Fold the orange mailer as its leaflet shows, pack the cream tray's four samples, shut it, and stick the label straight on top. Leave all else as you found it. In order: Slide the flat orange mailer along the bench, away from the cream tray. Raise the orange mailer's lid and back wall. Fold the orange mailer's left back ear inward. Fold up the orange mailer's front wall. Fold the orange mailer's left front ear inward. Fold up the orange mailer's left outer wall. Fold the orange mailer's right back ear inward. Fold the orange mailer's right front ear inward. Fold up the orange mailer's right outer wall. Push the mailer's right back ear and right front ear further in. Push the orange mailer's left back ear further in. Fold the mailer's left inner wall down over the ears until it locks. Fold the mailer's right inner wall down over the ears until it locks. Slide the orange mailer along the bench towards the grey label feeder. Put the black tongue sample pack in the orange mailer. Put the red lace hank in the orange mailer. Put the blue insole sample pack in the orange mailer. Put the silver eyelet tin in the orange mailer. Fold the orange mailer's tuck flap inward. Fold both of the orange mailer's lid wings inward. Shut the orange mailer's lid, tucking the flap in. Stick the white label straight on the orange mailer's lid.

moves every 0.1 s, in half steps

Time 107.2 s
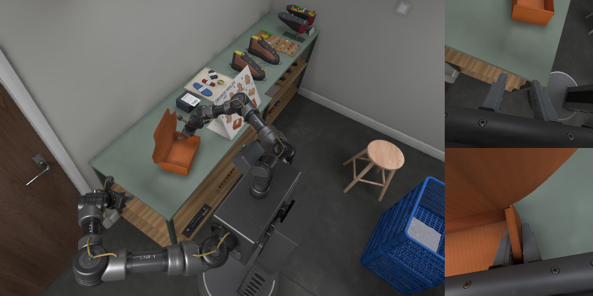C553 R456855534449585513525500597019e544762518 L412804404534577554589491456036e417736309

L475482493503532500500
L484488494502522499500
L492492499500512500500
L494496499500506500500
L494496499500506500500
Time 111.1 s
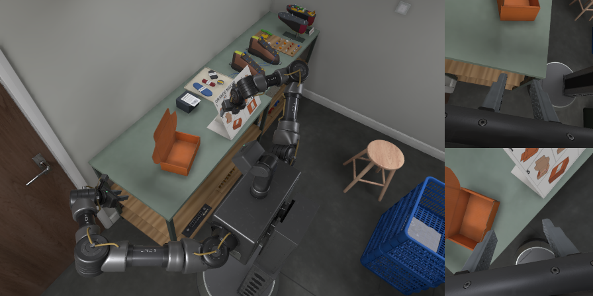C553 R527778514481595527594509534070e597705512 L408801402542576549581492442036e417733315

hold
R500500500
hold
hold
hold
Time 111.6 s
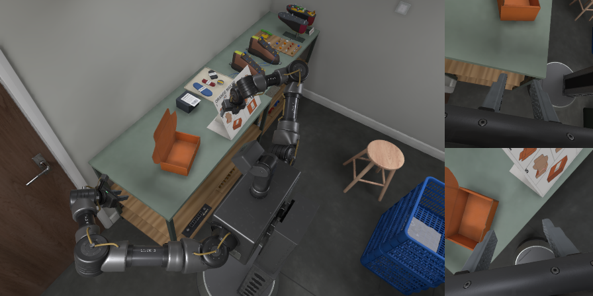C553 R527778514482595526594508534070e597705512 L408801403542576549581492442036e417733315

R502498499
R504498499
hold
hold
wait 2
B500500501
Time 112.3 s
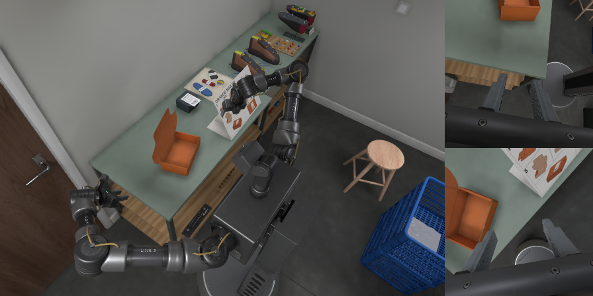C553 R528778514482595526594508534070e598705512 L408801403542576549581492442036e417733315

B501500506
B502500514
R499498498 B504500522
R496498498 B505500528
L498502497 B506500535
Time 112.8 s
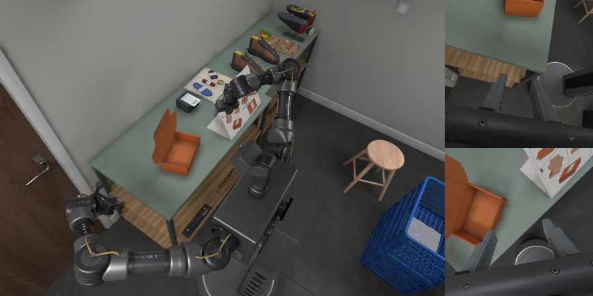C553 R516777512481595525591508540070e588705515 L405801393539576551585492448036e419733308

B507500541
R499500498 B508500548
B509500553
L499500498 B509501559
B510501563
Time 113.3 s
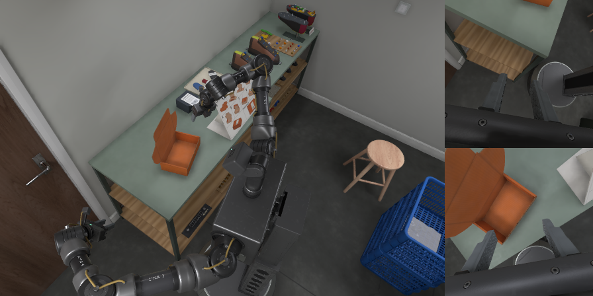C553 R486778503476595520582508557070e557704520 L399801365528576558593491466036e429733285

B511501568
L501498497 B512501571
B513501575
B514501579
R500500498 B514501582
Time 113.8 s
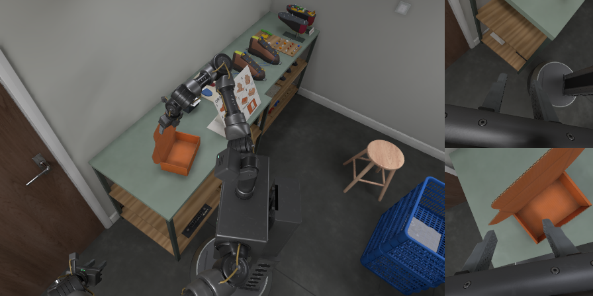C553 R446777480472595513563508577070e512704516 L401801324511576564599492492036e450733256

B514501584
R500498498 B514501586
L502500498 B514501586
B515501588
B515501586
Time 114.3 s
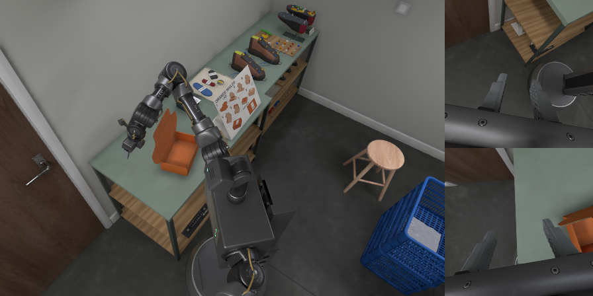C553 R410777442469595504536508593070e461704497 L416801279491576564597492524036e484733230

B514501586
B514501585
B514501582
B513501580
B512501576
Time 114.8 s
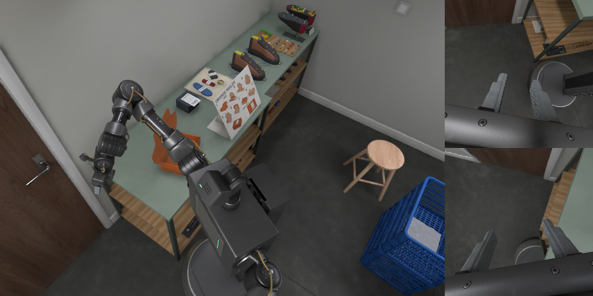C553 R388777396469595494506508599070e420704464 L444801243472576558585491552036e523733217

B512501574
B512501569
B511501564
L499500502 B510501559
R500500503 B509501554
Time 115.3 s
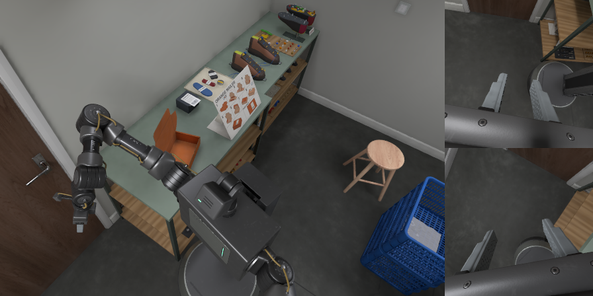C553 R382777357472595487482508598070e396704428 L472801221459576550570491571036e557733215

B508501548
B507501542
B506501536
R500500503 L498498501 B505501530
B504501522
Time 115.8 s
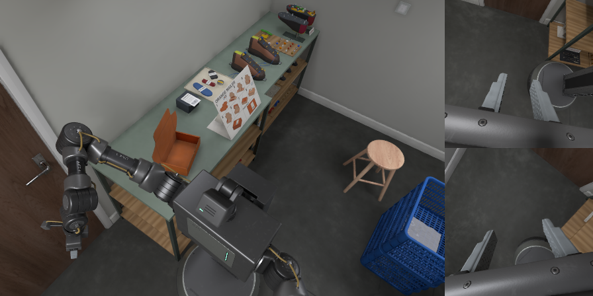C553 R382777334474595483469508595070e386704405 L491801212452576544560491580036e577733218

B503501516
R501500504 L497500502 B501501509
B499501503
B494501500
B488501500
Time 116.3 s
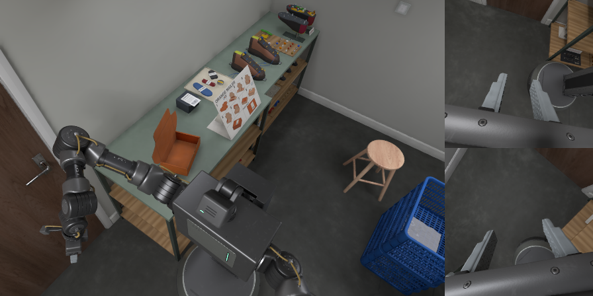C553 R383778332474595483467508594070e385705402 L493801212452576543558491581036e580733220

B480500502
B473500503
B466500504
B460500503
B454500504
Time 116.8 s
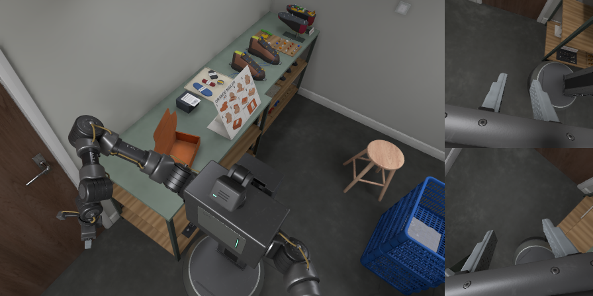C553 R393778346474595483467508594070e393705414 L503801226452576543558491581036e589733232

B448500503
B443500503
B439500503
R501498502 B435499503
B432499503
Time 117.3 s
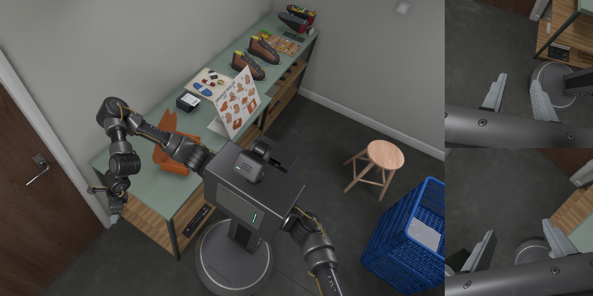C553 R412777372474595482467508594070e411705439 L522801252451576543558491581036e607733257

B429499501
B427500499
B425500499
B425500500
B426499501
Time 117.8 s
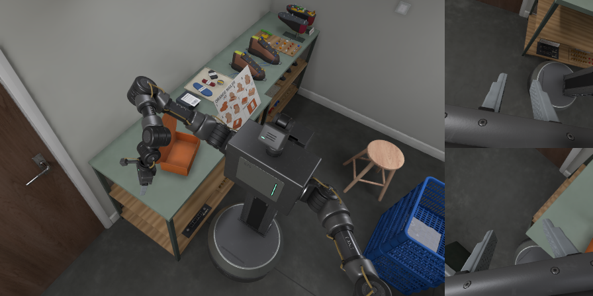C553 R434777404474595482467508594070e433705470 L545801284451576543558492581036e630733288

B426499501
L502500499 B429500499
B430500498
B435500499
B438500500
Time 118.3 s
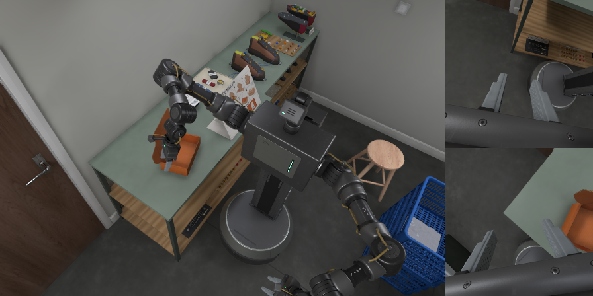C553 R456777434474595482467508594070e455705500 L566801314451576542558492581036e652733319

B442500499
B447500500
B451500500
B457500500
B464500500
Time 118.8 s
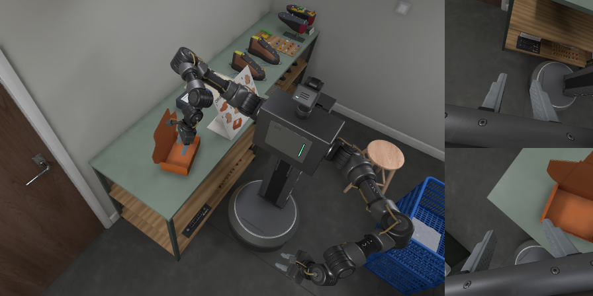C553 R470777454474595482467508594070e471705523 L580801334451576542558492581036e667733341

B470500500
B478500500
B485500500
B492500500
B498500497
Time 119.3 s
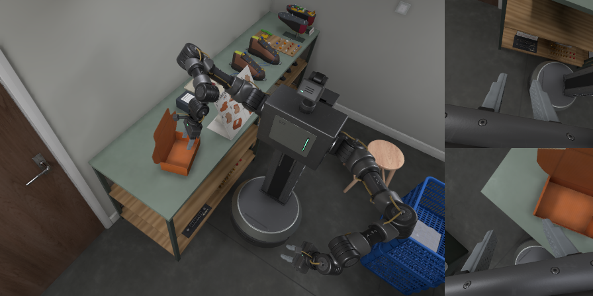C553 R476777462474595482467508594070e477705532 L587801342451576542558492581036e674733350

B501500491
B502500482
B503500473
R499500506 L498498504 B503500464
B504500457
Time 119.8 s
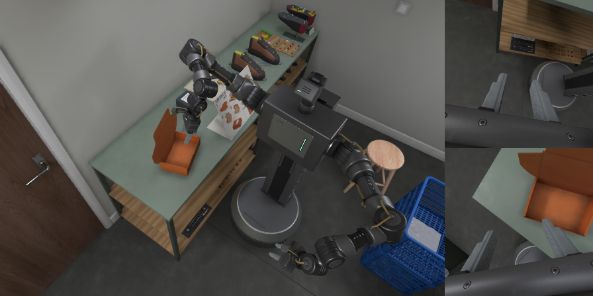C553 R473777474472595485475508596070e480705541 L573801345455576547565492576036e663733346

L497500503 B505499449
R498500501 B506499443
R499500501 L497500500 B506499437
B507499431
B508499426
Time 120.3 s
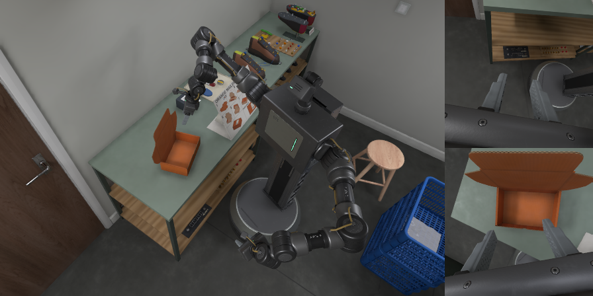C553 R470777506470595492498508600070e491705569 L537801357467576556580491559036e627733338

R500500503 B508499423
L499500502 B508499420
L499500502500502500500 B508499418
B508499415
B508499415
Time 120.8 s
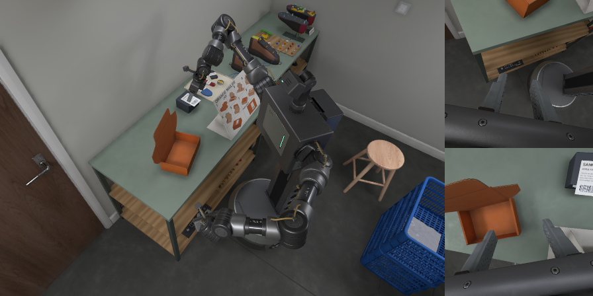C553 R476777543469595500525508597070e516705601 L501801382484576563594491534036e577733341

B508499417
B508499419
B508499420
B508499425
B507499429
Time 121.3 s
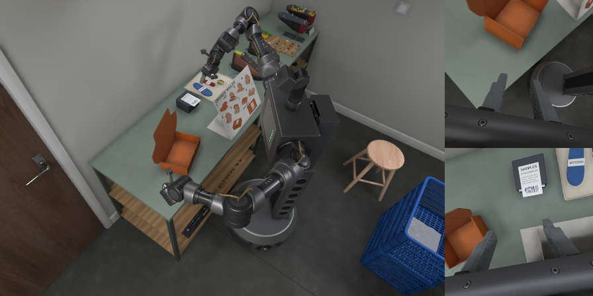C553 R496777584470595510554508584070e549705624 L468801423505576564600491503036e531733357

B506499434
L502500498 B506499440
B505499447
B505499453
L500500498500498500500 B504499462
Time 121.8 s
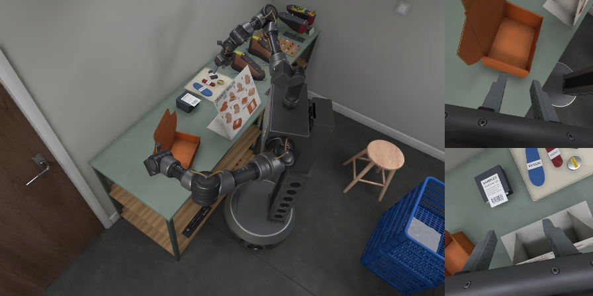C553 R514777605473595516570508571070e576705634 L455801453518576562598491483036e502733377

R500500498 B503499471
L499500496 B501499479
R499498496 L501498496 B501499488
R499498496 L503498493
hold
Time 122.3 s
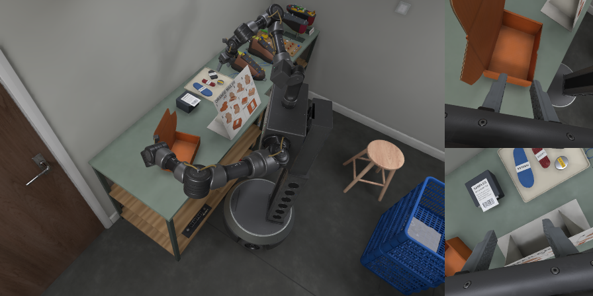C553 R520777609474595517573508567070e584705635 L452801461520576561597491478036e494733384

L500502498
hold
hold
hold
hold
hold
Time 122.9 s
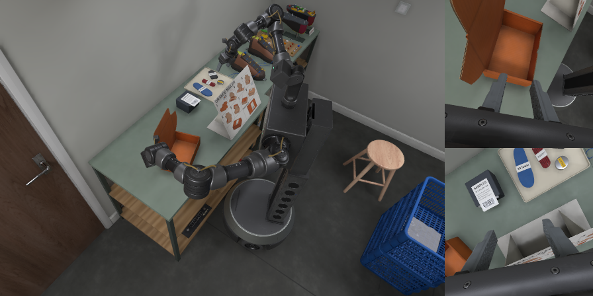C553 R519777609474595517573508567070e584705635 L452801461520576561597491478036e494733384

R496514521500502500500 L477494509 B500500500
R493532544500506498500 L453488518500502500500
R487552572500510498500 L429492532500504498500
R484562587502512498500 L422502537500504498500
R484566594502514498500 L433508531500504500500
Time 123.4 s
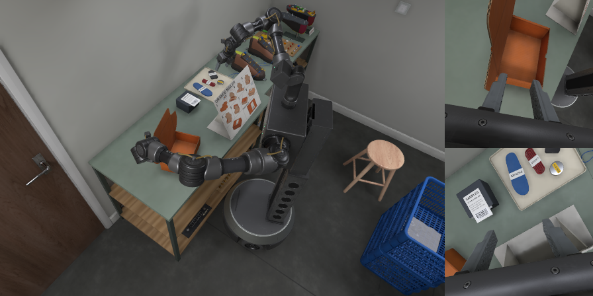C553 R517786621476595519577507563070e584713640 L440800465522576561597490476036e488732398

R485566591502514498500e502544520 L453510518
R487564589502512498500 L477504507
R487564589502512498500 L492502502500500500500
R485564589502512498500
R483568592502514498500
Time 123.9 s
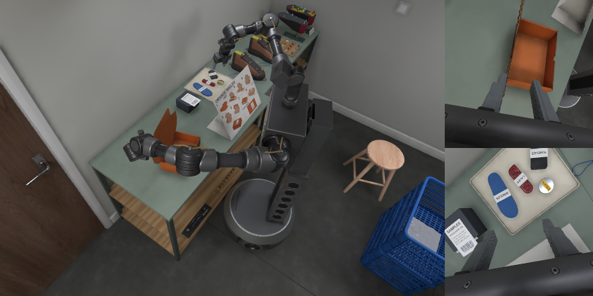C553 R513803644481596521584505554070e583724644 L434801468523576561596491475036e485733408

R481568592502514500500e482548510 L500500500
R483568590502514500500e478558511
R485568589502512500500e477560509
R484570587502512498500e472558504
R484572587502512498500e465556499
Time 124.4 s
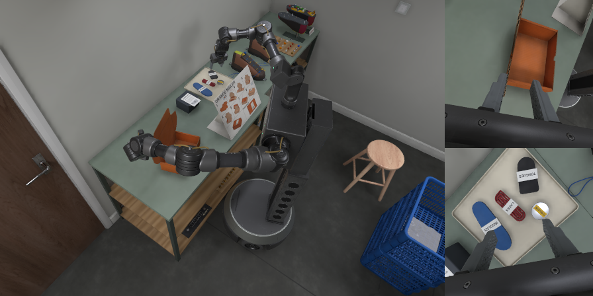C553 R510820666485596524589502545070e578737646 L434801468523576561596491475036e485733408

R482572588502512498500e454554494
R482572588500512500500e446556489
R481572584500512500500
R484568579502512500500
R485560571502510500500
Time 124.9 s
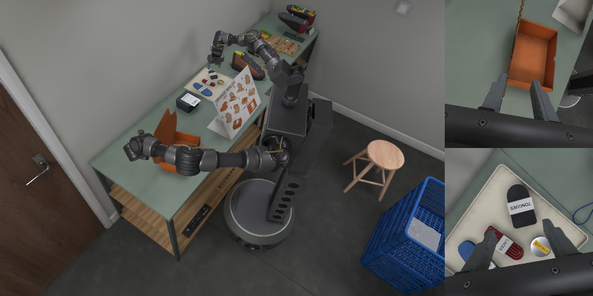C553 R506838688490596525594501535070e563750642 L434801468523576561596491475036e485733408

R487544552502508500500
R489528533
R493512514
hold
hold
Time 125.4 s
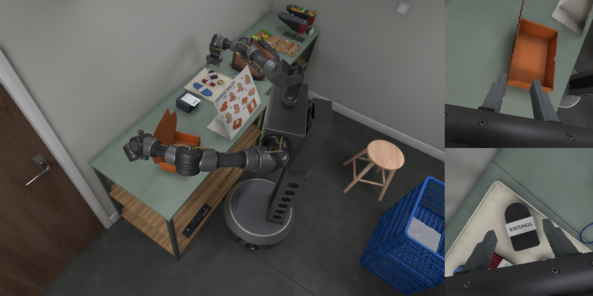C553 R504844696491596526595500532070e553758637 L434801468523576561596491475036e485733408

R498498500500502500500
hold
R498500498500500500500
hold
hold
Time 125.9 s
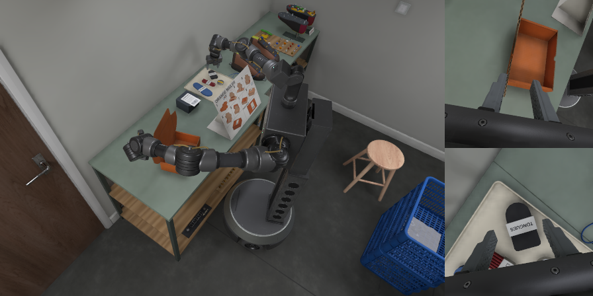C553 R504844696492596526595500531070e553758637 L434801468523576561596490475036e485733408

L503498497
hold
hold
hold
hold
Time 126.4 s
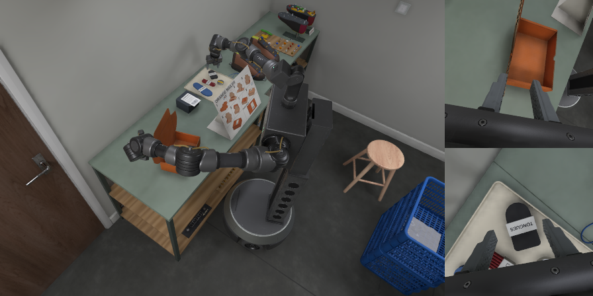C553 R504844696491596526595500531070e553758637 L434801467523576561596491475036e485733407

R500522498500492500491
R497542497500484500500
R497556497500486500500
R498556498500492500500
R500550498500496500500
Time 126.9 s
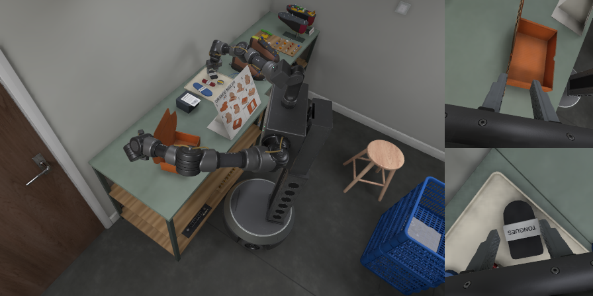C553 R503855695489596525592500539061e552765635 L434801468523576561596491475036e485733407

R500540498 L500500500
R500522498
R500510500
hold
R500504500500500500469
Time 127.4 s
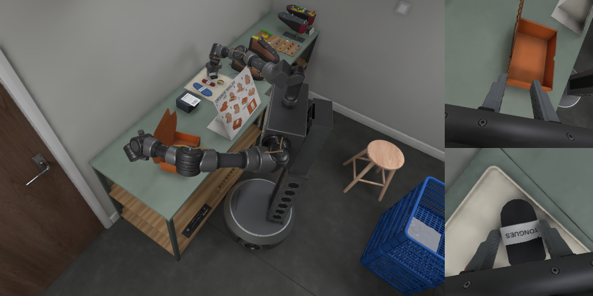C553 R503859695489596526592500540061e550769633 L434801467523576561596491475036e485733407

hold
hold
hold
hold
R498504498498500500497
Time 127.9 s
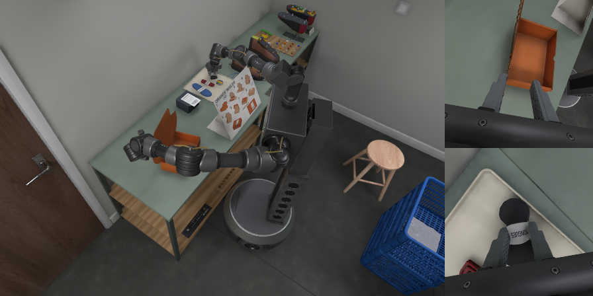C553 R504859695489596526592499540028e550769633 L434801467523576561596491475036e485733407

hold
hold
hold
hold
R500478500
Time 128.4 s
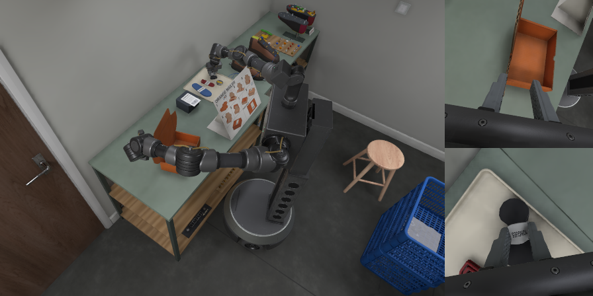C553 R503859695490596525592499540028e550770633 L434801467523576561596491475036e485733407

R500454500500500500503
R498432500
R500430500
R502452498
R502480500
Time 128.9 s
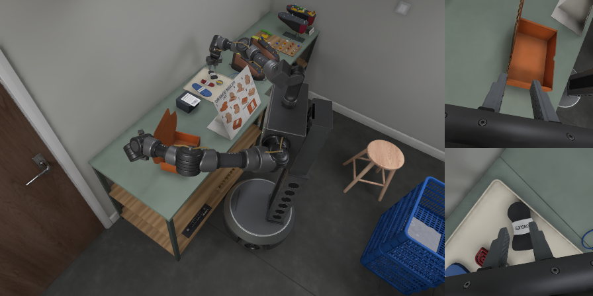C553 R503845695489596526592500540031e554759637 L434801467523576561596491475036e485733407

hold
hold
hold
hold
hold
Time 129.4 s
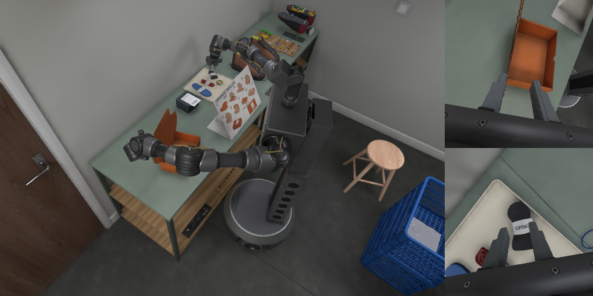C553 R503845695489596526592500540031e554759637 L434801468523576561596491475036e485733407

hold
hold
R498500498
hold
R500500498
hold
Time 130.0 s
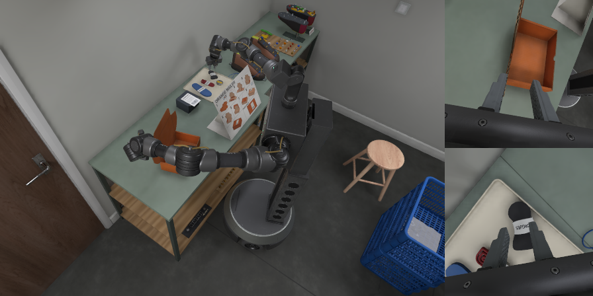C553 R503845695489596525592500540031e554759637 L434801468523576561596491475036e485733407

hold
hold
R501518496500510500528
R502534491500520500500
R500548490500518500500
R501548496500512500500
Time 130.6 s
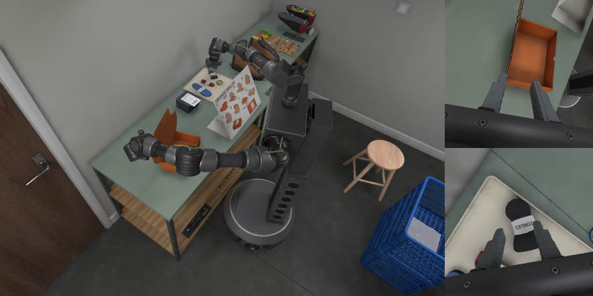C553 R503851694492596526595500531051e551763635 L434801468523576561596491475036e485733407

R500546498
R502538500
R500524500
hold
hold
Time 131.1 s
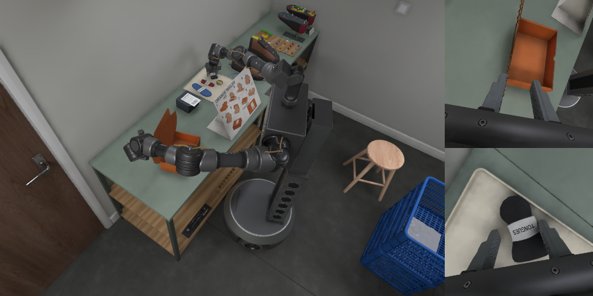C553 R503859693492596526596500529059e548770632 L434801468523576561596491475036e485733407

R502500500500500500460
R500500500500500502460
R500500500500500502460
hold
R500500500500500500473
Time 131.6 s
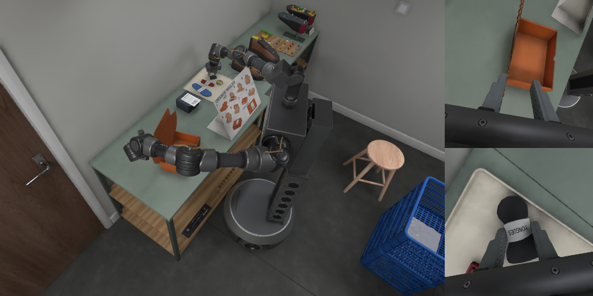C553 R503859693492596526596500529031e549769633 L434801468523576561596491475036e485733407

hold
hold
hold
hold
hold
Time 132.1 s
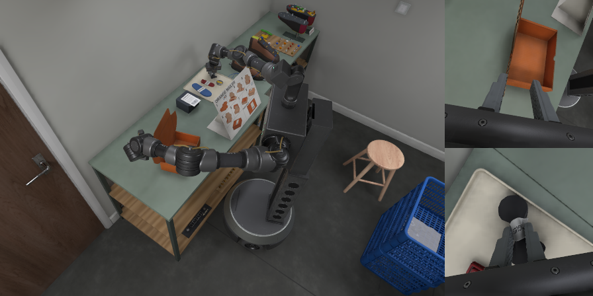C553 R503859693492596527596500529019e549769633 L434801468523576561596491475036e485733407

R500492500
R500482500
R500466500
R502456500
R500442500
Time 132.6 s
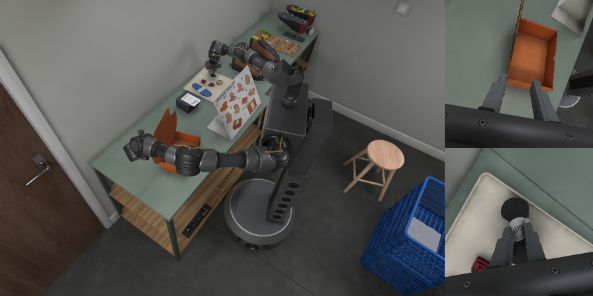C553 R503853693492596527596500529019e551764635 L434801468523576561596490475036e485733407

R502440500
R500458498
hold
R500498498
hold
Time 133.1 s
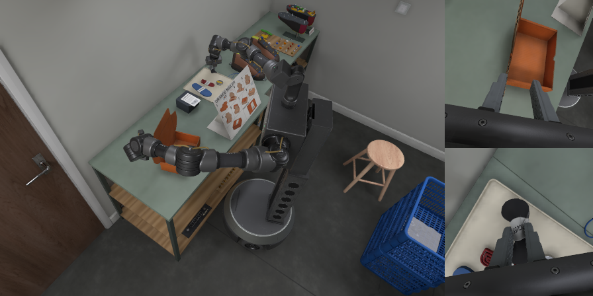C553 R503845693492596527596500529019e554759637 L434801468523576561596491475036e485733407

hold
hold
hold
hold
hold
